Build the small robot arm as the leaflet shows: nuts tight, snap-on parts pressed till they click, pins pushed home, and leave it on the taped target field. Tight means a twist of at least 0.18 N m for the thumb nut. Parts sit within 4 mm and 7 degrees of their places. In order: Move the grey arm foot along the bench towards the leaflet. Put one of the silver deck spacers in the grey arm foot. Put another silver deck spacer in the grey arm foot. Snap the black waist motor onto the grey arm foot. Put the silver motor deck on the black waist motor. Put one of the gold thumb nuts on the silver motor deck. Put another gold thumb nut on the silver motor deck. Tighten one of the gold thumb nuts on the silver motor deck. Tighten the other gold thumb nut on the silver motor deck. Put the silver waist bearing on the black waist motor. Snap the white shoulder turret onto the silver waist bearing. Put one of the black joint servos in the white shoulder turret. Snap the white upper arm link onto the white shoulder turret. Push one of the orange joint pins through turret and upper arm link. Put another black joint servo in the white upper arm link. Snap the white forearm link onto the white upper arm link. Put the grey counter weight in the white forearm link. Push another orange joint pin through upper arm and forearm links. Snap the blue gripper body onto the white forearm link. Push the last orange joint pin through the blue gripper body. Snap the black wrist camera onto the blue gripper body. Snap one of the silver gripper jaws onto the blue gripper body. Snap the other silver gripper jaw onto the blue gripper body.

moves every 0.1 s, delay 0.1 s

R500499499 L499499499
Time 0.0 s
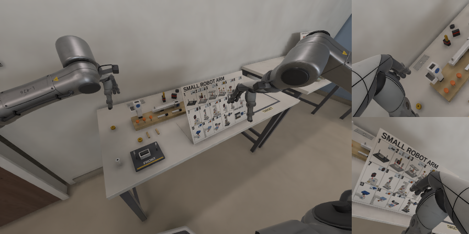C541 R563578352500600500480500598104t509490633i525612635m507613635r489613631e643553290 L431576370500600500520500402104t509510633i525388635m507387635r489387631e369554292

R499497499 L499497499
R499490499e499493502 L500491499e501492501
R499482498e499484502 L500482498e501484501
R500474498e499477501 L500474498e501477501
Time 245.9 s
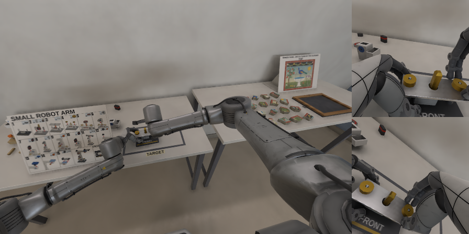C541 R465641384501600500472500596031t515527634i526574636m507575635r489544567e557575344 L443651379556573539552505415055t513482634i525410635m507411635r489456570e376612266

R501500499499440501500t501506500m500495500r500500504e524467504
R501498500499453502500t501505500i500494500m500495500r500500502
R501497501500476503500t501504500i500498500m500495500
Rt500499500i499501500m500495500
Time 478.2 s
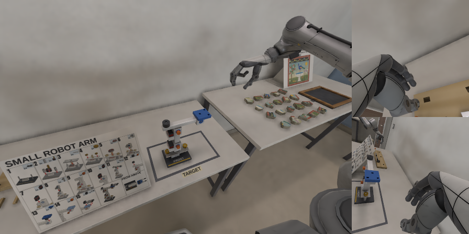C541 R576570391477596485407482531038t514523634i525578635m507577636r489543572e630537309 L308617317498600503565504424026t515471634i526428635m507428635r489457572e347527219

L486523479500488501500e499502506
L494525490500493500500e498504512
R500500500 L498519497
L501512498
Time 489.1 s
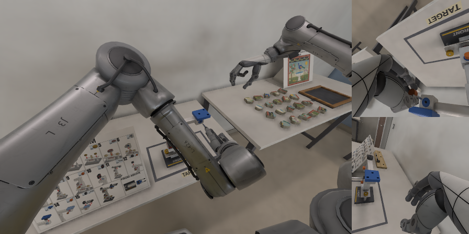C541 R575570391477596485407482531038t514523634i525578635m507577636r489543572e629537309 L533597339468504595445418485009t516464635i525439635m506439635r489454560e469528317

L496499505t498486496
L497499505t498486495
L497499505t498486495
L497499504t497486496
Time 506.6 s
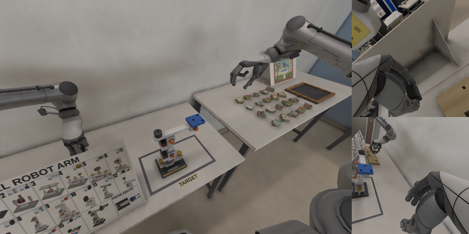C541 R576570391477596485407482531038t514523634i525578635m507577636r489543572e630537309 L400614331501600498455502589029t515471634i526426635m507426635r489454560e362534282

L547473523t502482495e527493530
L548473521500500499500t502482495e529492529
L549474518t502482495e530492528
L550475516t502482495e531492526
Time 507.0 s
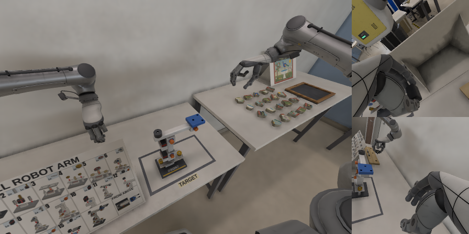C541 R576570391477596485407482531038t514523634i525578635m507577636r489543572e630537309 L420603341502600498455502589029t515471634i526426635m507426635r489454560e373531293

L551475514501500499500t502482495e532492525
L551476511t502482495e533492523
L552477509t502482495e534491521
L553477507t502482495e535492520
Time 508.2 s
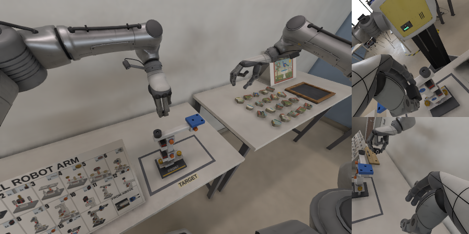C541 R576570390477596485407482531038t514523634i525578635m507577636r489543572e630537308 L486577350503600499455502589029t515471634i526426635m507426635r489454560e416518315

L554485496t502482495
L551488496t502482495
L540497497t502482495
L528507497t502482495e528507503
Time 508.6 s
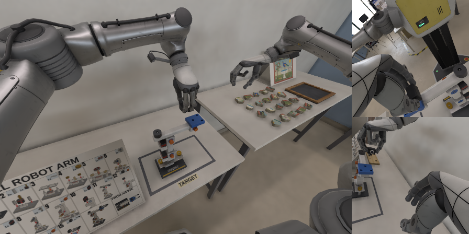C541 R576570390477596485407482531038t514523634i525578635m507577636r489543572e629537308 L509571349503600499455502589029t515471634i526426635m507426635r489454560e433519318

L513515498t502482495e515509503
L503516498t502482495e506510503
L499511499t502482495e502508502
Lt502482495
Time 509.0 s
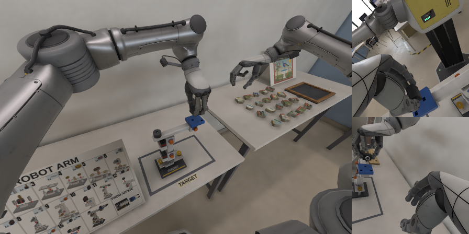C541 R575570390477596485407482531038t514523634i525578635m507577636r489543572e629537309 L517576349504600499455502589029t515471634i526426635m507426635r489454560e440522319

Lt502482495
Lt502482495
Lt502482495
hold
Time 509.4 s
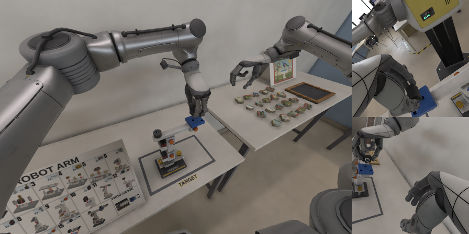C541 R575570390477596485407482531038t514523634i525578635m507577636r489543572e629537309 L517577349504600500455502589029t515471634i526426635m507426635r489454560e440522320

L498499498
L497499498
hold
hold
hold
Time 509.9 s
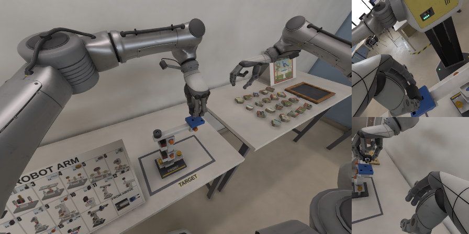C541 R575570390477596485407482531038t514523634i525578635m507577636r489543572e629537309 L517577349504600500455502589029t515471634i526426635m507426635r489454560e439522320

L500502498499501499500
L501506498498501499500
L500508498
L499507499
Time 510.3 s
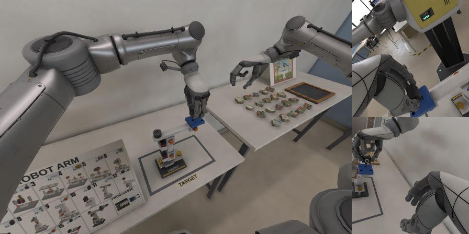C541 R575570390477596485407482531038t514523634i525578635m507577636r489543572e629537309 L517579349505600498456504589029t515471634i526426635m507426635r489454560e440524320

L499508498
L499509498
L499506498
hold
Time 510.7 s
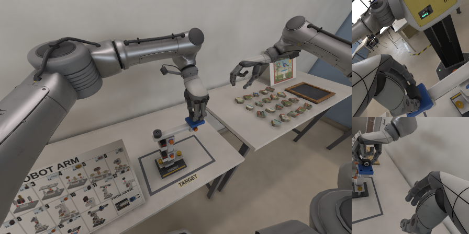C541 R575570390477596485407482531038t514523634i525578635m507577636r489543572e629537309 L517583349505600498456504589029t515471634i526426635m507426635r489454560e440526321

hold
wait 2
L499500498
L499501498
L499502499
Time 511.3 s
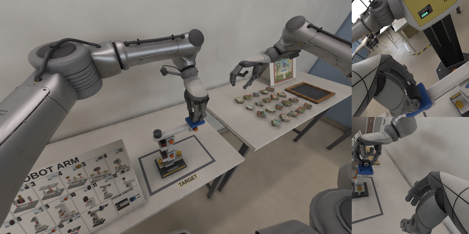C541 R575570390477596485407482531038t514523634i525578635m507577636r489543572e629537308 L517583349505600498456504589029t515471634i526426635m507426635r489454560e439527321

L499503499
L500503498
L500503498
hold
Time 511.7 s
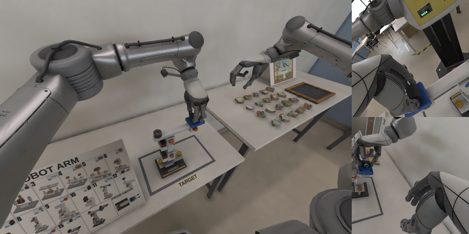C541 R575570390477596485407482531038t514523634i525578635m507577636r489543572e629537308 L517584349505600498456504589029t515471634i526426635m507426635r489454560e439528321

hold
L499500498
L499499498
L499498498
L499497499
hold
L499497498
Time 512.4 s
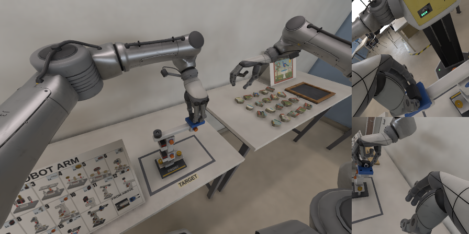C541 R575570390477596485407482531038t514523634i525578635m507577636r489543572e629537308 L517584349505600498456504589029t515471634i526426635m507426636r489454560e440528321

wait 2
Lt502487497i499507499m499507498
Lt501496499i500502499m500502499
Lt500501500i500499500m500499500
hold
Li500499500m500499500
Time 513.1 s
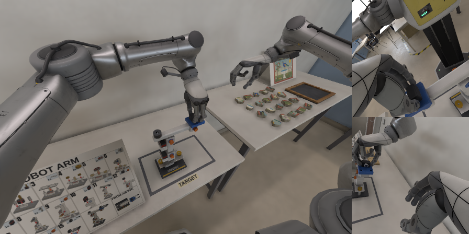C541 R575570390477596485407482531038t514523634i525578635m507577636r489543572e629537308 L517584349505600498456504589031t515473634i526425635m507425636r489454560e439528321

Lt500501500i500499500m500499500
Lt500502500i500497500m500497500
Lt499506500i500495500m500495500r500501503
Li500496500m500496500r500501506
Lt500503500i500498500r500501507
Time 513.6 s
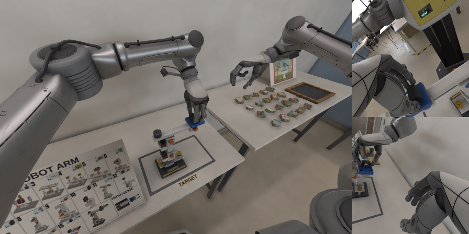C541 R575570390477596485407482531038t514523634i525578635m507577636r489543572e629537308 L517584349505600498456504589038t514476635i526422636m507422636r489454561e439528321

Lr500501506
Lr500501505
L499497499r500501504e505498499
L499487499e507492498
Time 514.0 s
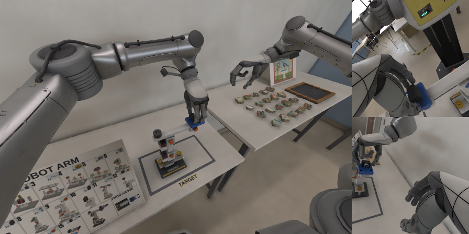C541 R575570390477596485407482531038t514523634i525578635m507577636r489543572e629537308 L517584349505600498456504589043t514479634i526420636m507419636r489456569e439528321

L497475498t500497500i500502500m500503500r500501501
L484470498t501494500i500506500m500507500
L467474499t501494500i500509500
L452485500t501495500i500506500m500506500e465493496
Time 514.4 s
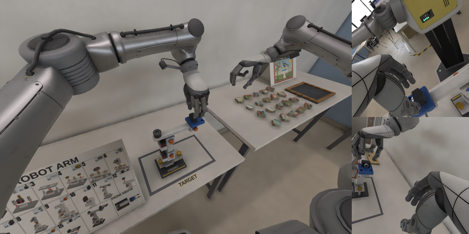C541 R575570390477596485407482531038t514523634i525578635m507577636r489543572e629537308 L515576349505600498456504590038t514476634i526422636m507422636r489457571e438522320

L444495501t501495500i499506500m500506500e461496495
L442503501t500499500i499501500m500502500e459502494
L442507500499500501500t500494498i499504499m500504498r500500499e460508494
L442510500t500499500i500501500m500501500r500500501e461508492
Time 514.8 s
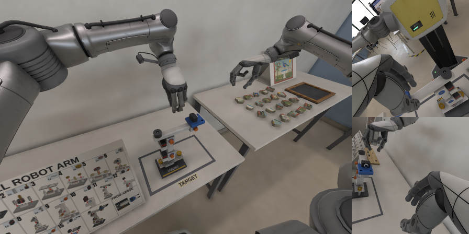C541 R575570391477596485407482531038t514523634i525578635m507577636r489543572e630537309 L494572350505600498456504589024t515470635i525430636m507430636r489457571e420520317

L443511500t500497499i500502499m500503499r500499500e463508490
L442512498t500492498i500504499m499505499r500499498e463509488
L443513495t500500501i501500500m500499500r499500500e464510487
L444513493t500502501m500498501r500501501e465508485
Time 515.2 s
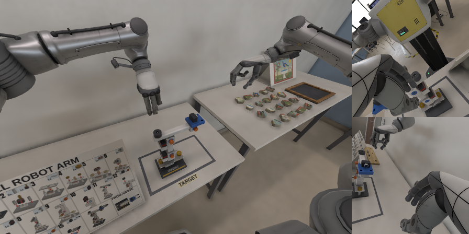C541 R576570390477596485407482531038t514523634i525578635m507577636r489543572e630537308 L471577350505600498455504589017t516466633i525433635m507433635r489456571e403523312

L444514491i500497501m500497501e466509484
L445514489e467508482
L446515487499500501500
L446515485
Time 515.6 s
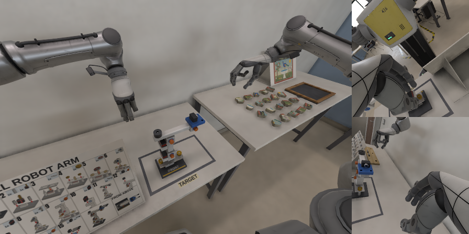C541 R576570391477596485407482531038t514523634i525578635m507577636r489543572e630537309 L448583347505600498455504589020t516468634i525431635m507431635r489457572e387525304

L447516483e470509477
L447516482e471507475
L448516480e473507475
L449517479e474509474
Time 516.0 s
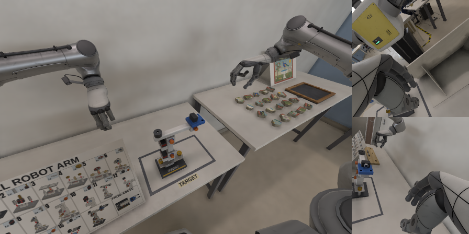C541 R576570391477596485407482531038t514523634i525578635m507577636r489543572e630537309 L427589341504600497455504589021t516468634i525431635m507431635r489457572e373529293

L449517478e476509474
L449517477e478507473
L450517476e480506473
L451518474499500501500e482506474
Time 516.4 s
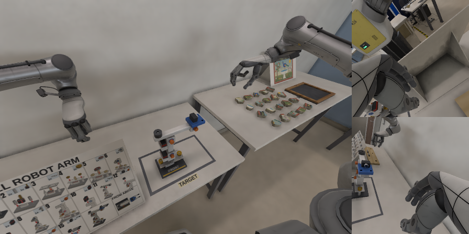C541 R576570391477596485407482531038t514523634i525578635m507577636r489543572e630537309 L406597332504600497455505589021t516468634i525431635m507431635r489457572e362531281

L451518474
L451519474
L452519475500500501500
L453520475
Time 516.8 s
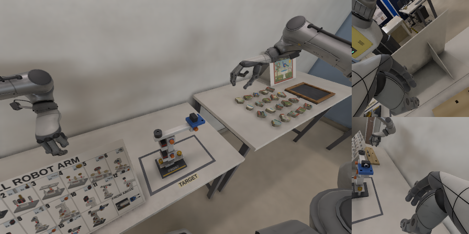C541 R576570391477596485407482531038t514523634i525578635m507577636r489543572e630537309 L386605322504600496455505589021t516468634i525431635m507431635r489457572e355534268

L453521475e491504479
L453523475
L455524476
L458527478
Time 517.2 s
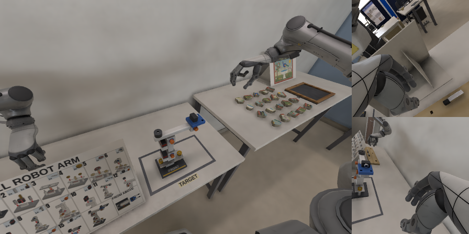C541 R576570391477596485407482531038t514523634i525578635m507577636r489543572e630537309 L366614312504600496455505589021t516468634i525431635m507431635r489457572e350536258

L464529481
L475530487500499502500
L486530492
L495526497500500501500
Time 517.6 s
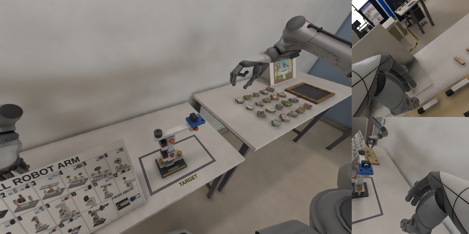C541 R576570391477596486407482531038t514523634i525578635m507577636r489543572e630537309 L351626305504600496455505589021t516468634i525431635m507431635r489457572e348541254

L499520499
L501510500
hold
hold
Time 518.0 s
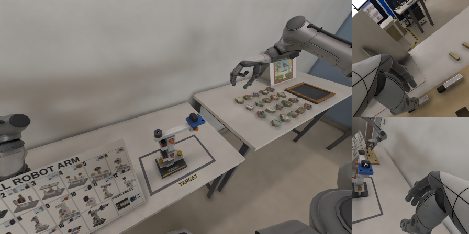C541 R576570391477596485407482531038t514523634i525578635m507577636r489543572e630537309 L350634304503600495455505589021t516468634i525431635m507431635r489457572e348546255

hold
hold
L501499500
L502499500
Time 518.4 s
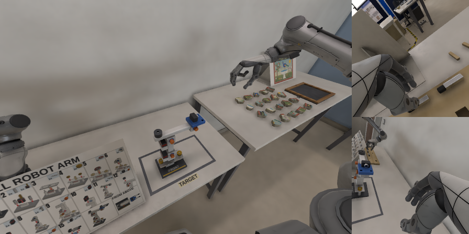C541 R576570391477596485407482531038t514523634i525578635m507577636r489543572e630537309 L350634304503600496455505589021t516468634i525431635m507431635r489457572e348545255

hold
hold
hold
L500510497e502502506
L499520495
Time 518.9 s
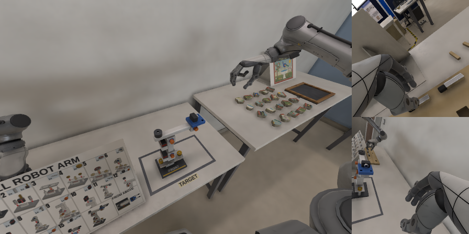C541 R576570391477596485407482531038t514523634i525578635m507577636r489543572e630537309 L350634304503600496455505589021t516468634i525431635m507431635r489457572e348545255

L499526496
L500526497
L501522499
L500516499t500498500i500502500m500502500
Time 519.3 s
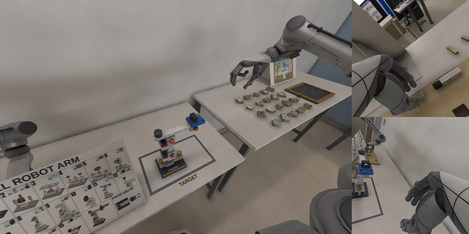C541 R576570391477596485407482531038t514523634i525578635m507577636r489543572e630537309 L350644303503600496454505589021t516468634i525431635m507431635r489457572e349549257

L500508499500501501500t501495500i500505500m500505500
Lt501495500i500505500m500505500
Lt501495500i500505500m500505500
Lt501495500i500505500m500505500
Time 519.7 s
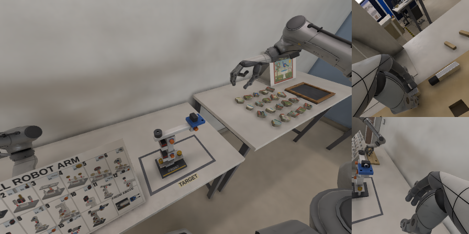C541 R576570391477596486407482531038t514523634i525578635m507577636r489543572e630537309 L350648303502600495455505589014t516465634i525435636m507435636r489457572e349552259

Lt501495500i500505500m500505500
Lt500499500m500501500
Lt501492498i499503499m500503498r500499499
L500501499t502485495i499506497m500506496r500500497
